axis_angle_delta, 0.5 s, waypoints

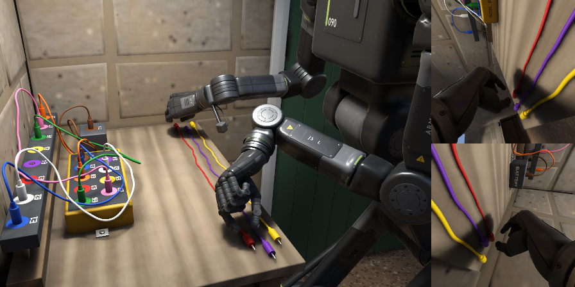R 369 -404 38, 10 -79 -61, 99 13 0, 11, tips 15 28 124, 15 66 126, 6 43 74, -10 40 66, -22 39 60. L 297 164 38, -10 79 -60, -99 -13 -1, 11, tips 15 -29 124, 16 -65 126, 7 -43 74, -10 -40 66, -21 -39 59. Base. Camera 465 724 460, -18 -90 -41, -98 19 2

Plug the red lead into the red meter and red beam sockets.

right position: 0.3 0.0 -2.6; rotation: 0.16 -0.85 0.50 0.1; thumb: 0.0 0.0 0.0; index: 0.0 0.0 0.0; middle: 0.0 0.0 0.0; ring: 0.0 0.0 0.0; little: 0.0 0.0 0.0
left position: 0.0 0.1 -2.6; rotation: 0.05 0.54 0.84 0.7; gripper: 1.1; thumb: 0.0 0.0 0.0; index: 0.0 0.0 -0.1; middle: 0.0 0.0 -0.1; ring: 0.0 0.0 0.0; little: 0.0 -0.1 -0.1
base: 0.0 0.0 0.0
